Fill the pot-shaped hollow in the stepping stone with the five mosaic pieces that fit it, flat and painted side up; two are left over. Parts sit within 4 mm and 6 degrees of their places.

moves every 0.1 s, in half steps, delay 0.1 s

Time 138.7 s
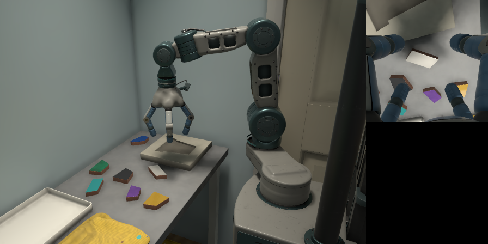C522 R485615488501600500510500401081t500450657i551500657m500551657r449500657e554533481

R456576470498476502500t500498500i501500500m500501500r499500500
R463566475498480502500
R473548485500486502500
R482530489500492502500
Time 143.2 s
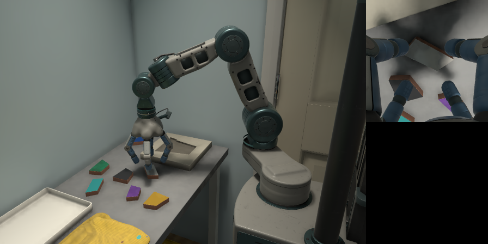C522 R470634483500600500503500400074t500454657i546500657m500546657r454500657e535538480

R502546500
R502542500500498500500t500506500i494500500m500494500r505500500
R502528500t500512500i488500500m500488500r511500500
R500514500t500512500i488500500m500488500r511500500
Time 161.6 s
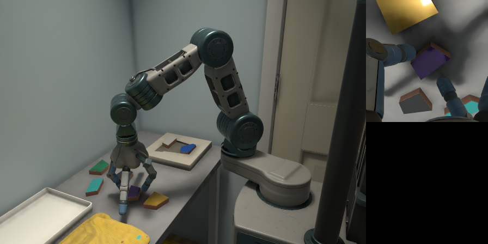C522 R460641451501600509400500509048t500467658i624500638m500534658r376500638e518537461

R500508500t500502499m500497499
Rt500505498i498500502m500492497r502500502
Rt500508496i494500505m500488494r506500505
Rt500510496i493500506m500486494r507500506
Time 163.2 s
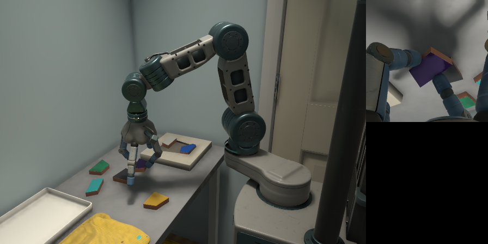C522 R466629474497600509402495522030t500476656i603500653m500525657r398500653e534533472

R531500606503518506500i495500502r505500502
R531498606503518506500
R529500607503518506500
R528500605503518504500
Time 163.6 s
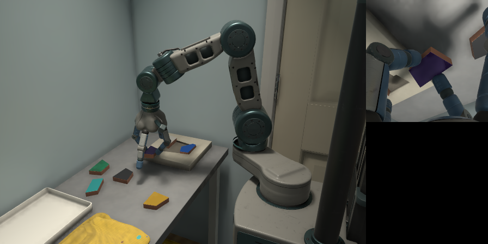C522 R472629497495599511406491534030t500476656i597500656m500525657r403500656e540533479

R526506591503514504500
R520512572503512504500
R515516548503508504500
R510514531502506502500
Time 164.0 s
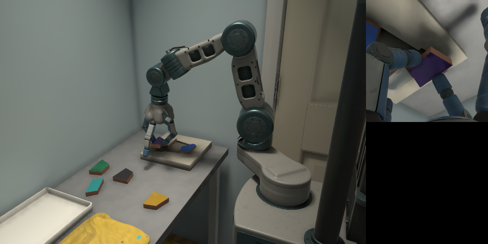C522 R477631515493599513411488543030t500476656i597500656m500525657r403500656e542534484

R505510513
hold
hold
R500498500500500502500
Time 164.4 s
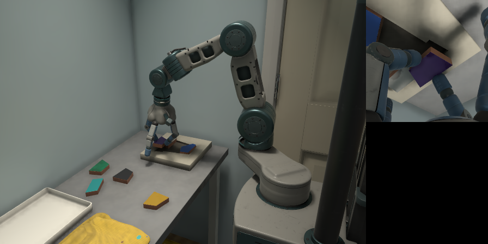C522 R478632517493599514411488545030t500476656i597500656m500525657r403500656e541534484

hold
hold
R500502498
R500506498498500498500
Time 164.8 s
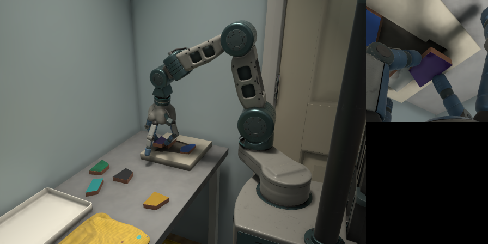C522 R478632517492599514411487545030t500476656i597500656m500525657r403500656e542534484

R500510498
R500512500
R500512500
R500510500
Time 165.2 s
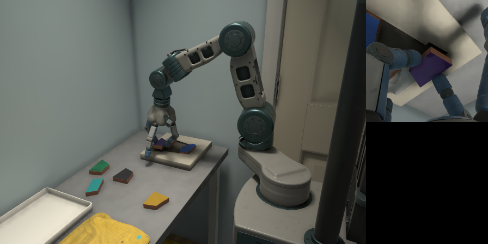C522 R478634517493599513411488545030t500476656i597500656m500525657r403500656e540535485

R502506502
hold
R502504502
R500506500
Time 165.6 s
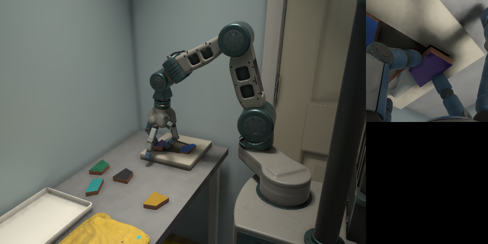C522 R478636517493599513411488545030t500476656i597500656m500525657r403500656e540535485

R502506500
R502502498498500498500
R498502500493500487500
R494504503490500480500
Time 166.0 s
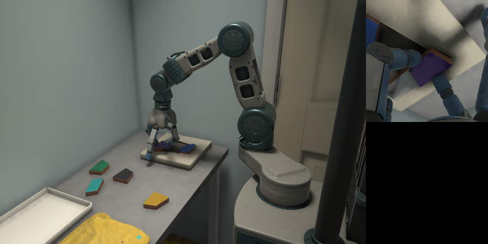C522 R478637517495599512411490545030t500476656i597500656m500525657r403500656e538536486

R494508501496500491500
R500506498507500505500t500505498m500490496
R504502497508500509500t500502499m500497499
Rt500499500m500501500
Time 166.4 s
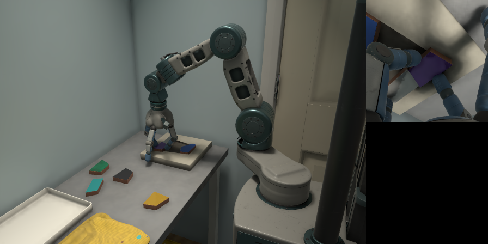C522 R478638517499599511411494545030t500476657i597500656m500525656r403500656e536536486

Rt500497500m500503500
Rt500498500
hold
Ri502500499r498500499
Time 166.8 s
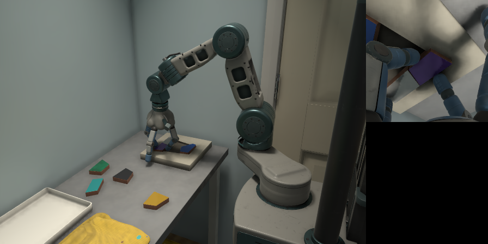C522 R478638517498599512411493545036t500473657i597500656m500527657r403500656e536536486

hold
Ri503500499r497500499
Rt500499500i514500492m500501500r486500492
Rt500498501i518500489m500502501r482500489
Ri518500489r482500489
R500494500i514500490r486500490
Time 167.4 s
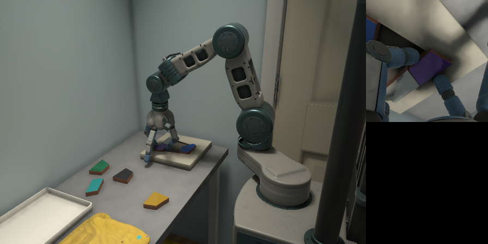C522 R478638517498599512411493545038t500472657i611500648m500528657r389500648e536536486

R500484500t500499500
R501468494t500488500i505500496m500512500r495500496
R501454482i503500497r497500497
R499458462498502500500
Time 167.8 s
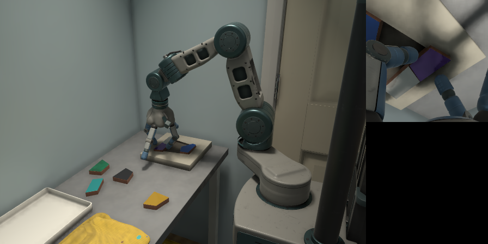C522 R478633516498599512411493545050t500465658i622500640m500534658r378500640e539535484

R499478441498504498500i502500498r498500498
R499494421496504499500
R498500405496504499500
R498500396496504499500
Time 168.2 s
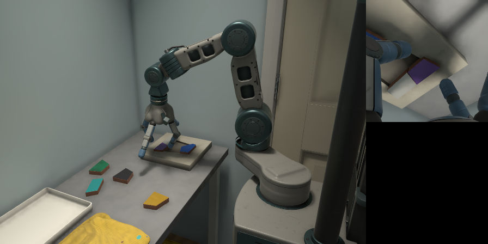C522 R478629503498599510412494547063t500459658i624500639m500541657r376500638e542533479

R498500394494504499500
R498500394494504499500
R498500394493504497500
R498500394493504497500
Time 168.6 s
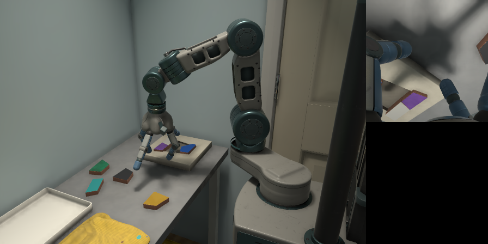C522 R478629480499600507414495550063t500459658i624500638m500541657r376500638e543532474

R498500394494506499500
R500500394494506499500e489500486
R498500394494504499500
R498504405494504499500
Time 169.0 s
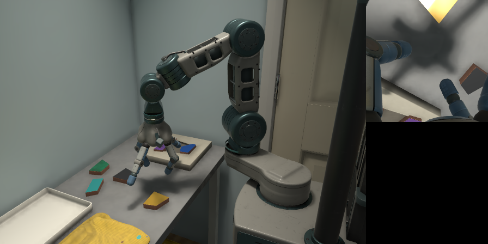C522 R478629458500600503416498554063t500459658i624500638m500541657r376500638e540532470

R499510419
R501514441496502501500
R501516461
R500512480
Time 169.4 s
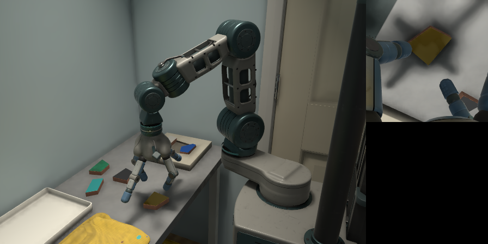C522 R478631442500600501417499556063t500459658i624500638m500541657r376500638e536532466

R498506492
R500502500498500500500
hold
hold
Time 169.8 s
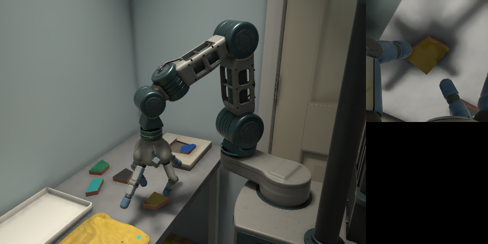C522 R478632441500600500417500556063t500459658i624500638m500541657r376500638e536532465

R500520500
R500540500t500501500m500499500
R500548500t500504499i499500501m500494499r501500501
R500540500t500505500i500500499m500496500r500500499
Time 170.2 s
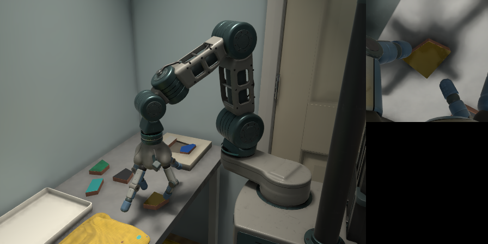C522 R478638440500600500417500556062t500459658i624500638m500541657r376500638e532533464

R500526500t500512500m500489500
R500514500t500502500i500500499m500498500r500500499
Rt500505498i498500502m500492498r502500502
Rt500500499i501500500m500495500r499500500
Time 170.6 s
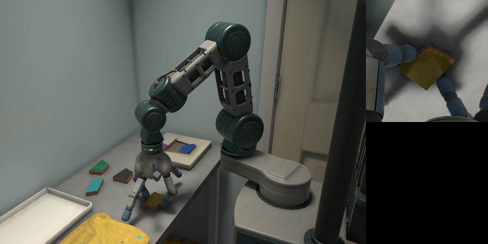C522 R478643440500600500417500556047t500467657i623500638m500533657r377500638e530533463

Rt500499500m500496500
Rt500500501i501500500m500499500r499500500
Rt500505499i496500503m500494498r504500503
R500494500t500509497i493500506m500490495r507500506
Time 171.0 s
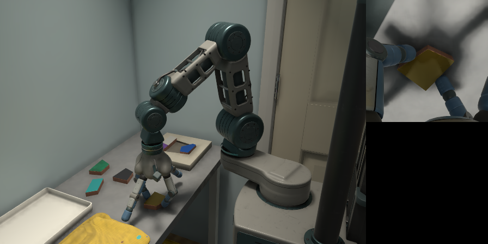C522 R478643440500600500417500556046t500467657i624500638m500531657r376500638e530533463

R500482500m500489496
R502466508500496500500t500509497i493500505m500487495r507500505
R501448518500488500500i493500505r507500505
R505442538500476500500i493500505r507500505
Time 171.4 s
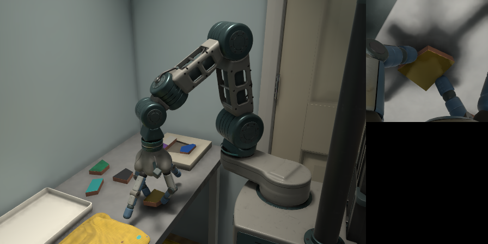C522 R478638442500600500416500554043t500469656i616500645m500530657r384500645e535532465

R511452555500464500500i493500505r507500505
R512470575500452500500i493500505r507500505
R515486591502442498500i493500504r507500504
R517496601502436498500i493500504r507500504
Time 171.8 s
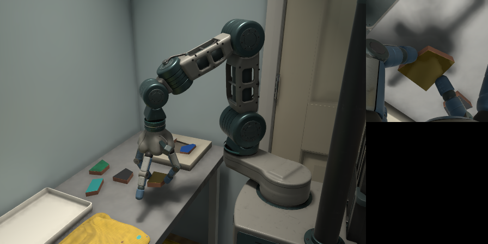C522 R480629454499600500404499528042t500469656i608500650m500530657r392500650e544532472

R518500603500432500500i493500504r507500504
R518500603500432500500i493500504r507500504
R517500601502432500500
R517500601502434502500
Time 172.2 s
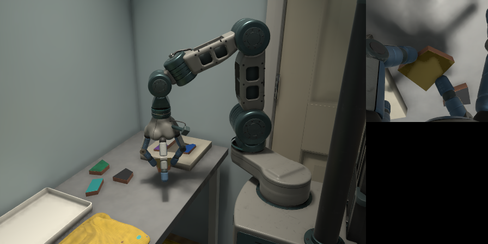C522 R483629476500600499402500479042t500469656i600500655m500530657r400500655e548532477

R518500603502434502500
R518498603502432500500
R518500603502432500500
R516504593500438500500
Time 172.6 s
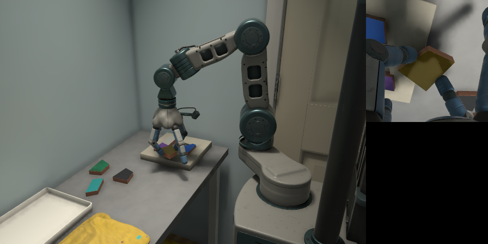C522 R487629498500600499424500435042t500469656i598500656m500530657r402500656e550533483

R513510577500450500500
R509514555502462502500
R505516538502474502500
R504512522502486500500
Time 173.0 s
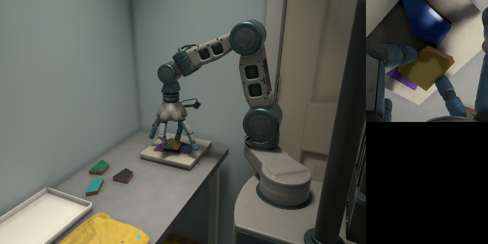C522 R489631513500600499450499413042t500469656i598500656m500530657r402500656e548534487

hold
hold
hold
hold
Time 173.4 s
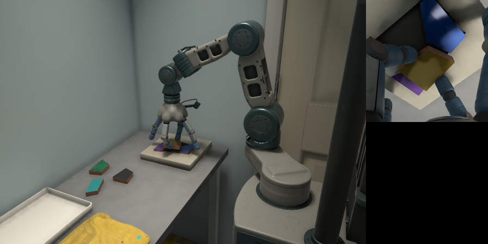C522 R490633515500600500454500411042t500469656i598500656m500530657r402500656e548534488

R500500500
R500504500
R500508500498498502500
R500510500
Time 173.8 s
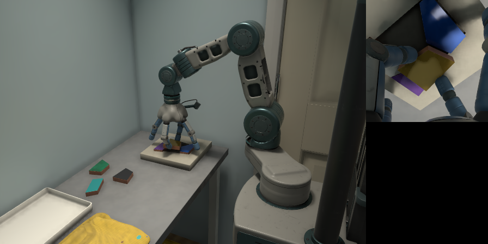C522 R489634514500600499454499411042t500469656i598500656m500530657r402500656e548535488

R502510502
R502510502
R502508502500498500500
R500510502
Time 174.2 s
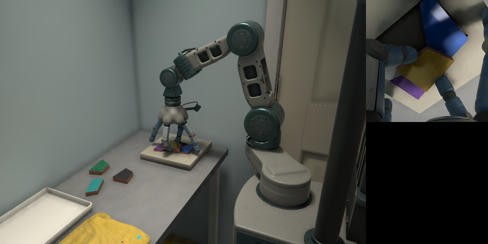C522 R490636515499600499455499411042t500469657i598500656m500530657r402500656e547535489

R500510502
R500508502498498500500
R500506502496500501500
R500504502496500501500
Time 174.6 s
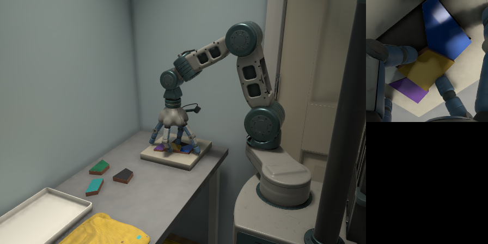C522 R490638515499600498455497410042t500469657i598500656m500530657r402500656e546535490

hold
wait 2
Rt500504499m500493498
Rt500501500m500499500
Rt500498500m500502500
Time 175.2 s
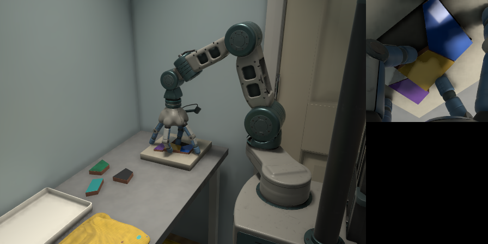C522 R490638515499600497456496410044t500469657i598500656m500531657r402500656e546535490

Rt500497500m500503500
hold
hold
Rt500499500i512500493m500502500r488500493
Rt500499500i518500489m500502500r482500489
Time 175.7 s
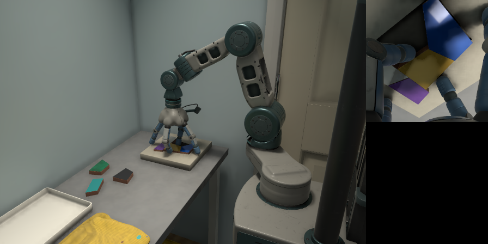C522 R490638515499600497456496410049t500466657i598500656m500534657r402500656e546535490

Rt500499500i518500488r481500487
Ri514500490r486500490
Rt500499500i510500492r490500492
R500498500i507500494m500501500r493500494
